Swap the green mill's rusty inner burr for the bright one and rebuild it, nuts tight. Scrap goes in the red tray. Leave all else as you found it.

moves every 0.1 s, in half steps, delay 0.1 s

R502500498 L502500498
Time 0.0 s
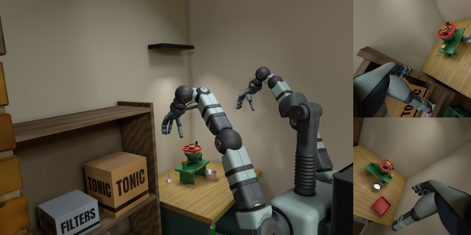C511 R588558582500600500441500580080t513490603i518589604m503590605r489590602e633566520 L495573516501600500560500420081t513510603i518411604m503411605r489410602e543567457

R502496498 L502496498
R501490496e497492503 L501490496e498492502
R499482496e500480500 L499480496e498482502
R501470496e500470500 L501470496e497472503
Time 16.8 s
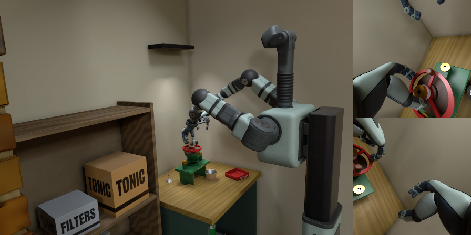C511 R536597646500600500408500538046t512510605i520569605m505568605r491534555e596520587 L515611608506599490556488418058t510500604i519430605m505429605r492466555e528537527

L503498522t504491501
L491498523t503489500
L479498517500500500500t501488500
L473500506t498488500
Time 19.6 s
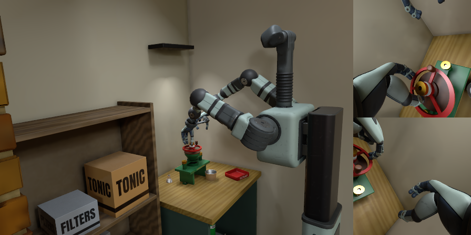C511 R536597646500600500408500538046t512510605i520569605m505568605r491534555e596519587 L514610606507599490556488418051t508493604i519430605m505429605r492466555e526536525

L506500527t504500500
L489500533t503496500
L478498529t502492500
L468496523t499490500
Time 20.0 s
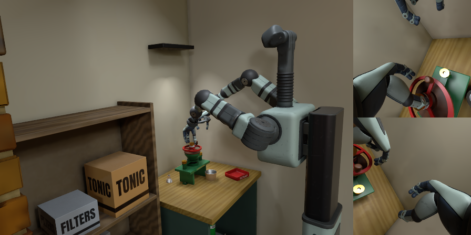C511 R536597647500600500408500538046t512510605i520569605m505568605r491534555e596520587 L515610613507599490556487418057t515499604i519430605m505429605r492466555e531539530

L465498510t496490500
L470500492
L484498475t499500500
L498496462
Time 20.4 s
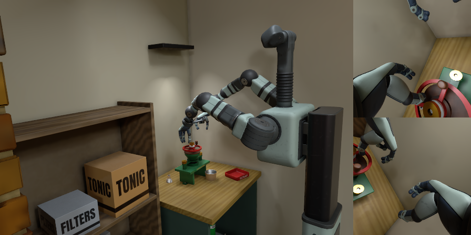C511 R536597647500600500408500538046t512510605i520569605m505568605r491534555e596520587 L509611615507599490556488418047t513489604i519430605m505429605r492466555e532542533

L511496459t500503500e468490468
L524500460
L534500468t501509501
L539500483t503510501
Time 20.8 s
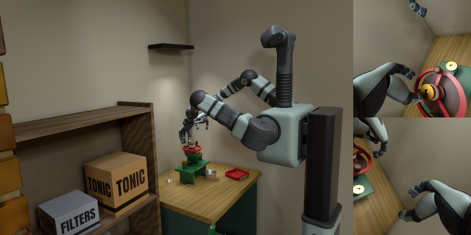C511 R536597647500600500408500538046t512510605i520569605m505568605r491534555e596519587 L510610607506599490556488418044t509486604i519430605m505429605r492466555e526538526

L537498502t505508501
L524500517t504504500
L506500527t501499500
L491500533t499497500
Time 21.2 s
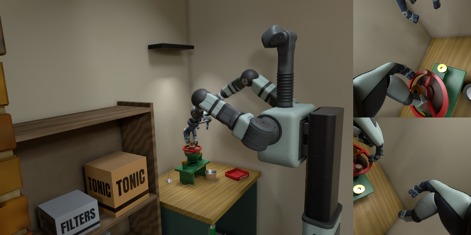C511 R536597647500600500408500538046t512510605i520569605m505568605r491534555e596520587 L517610609507599490556488418054t514496605i519430605m505429605r492466555e527537527

L480498531t499496500
L471496527t498493500
L466498514t496492500
L468500495t494494499
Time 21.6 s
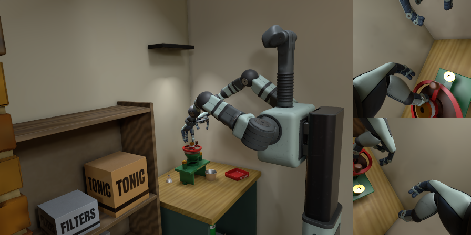C511 R536597647500600500408500538046t512510605i520569605m505568605r491534555e596520587 L512610616507599490556488418051t515493605i519430605m505429605r492466555e533541533

L479498478t498498500
L492498465t500501500
L508496459
L522498460t501502500
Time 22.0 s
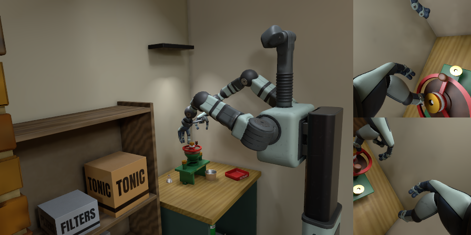C511 R536597647500600500408500538046t512510605i520569605m505568605r491534555e596520587 L508610611506599490556488418046t512488604i519430605m505429605r492466555e529540530

L534500468t502506500
L539500481t504508500
L536500498t505507500
L525498513t505504500
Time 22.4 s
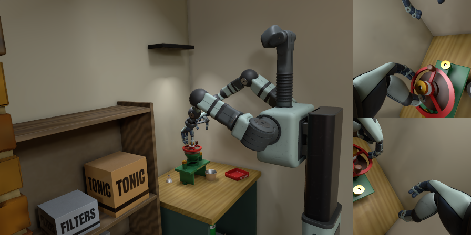C511 R536597646500600500408500538046t512510605i520569605m505568605r491534555e596519587 L514610606507599490556488418051t511493604i519430605m505429605r492466555e526536525

L509500525t501500500
L495500532t499498500
L484498532
L473498528t498495500
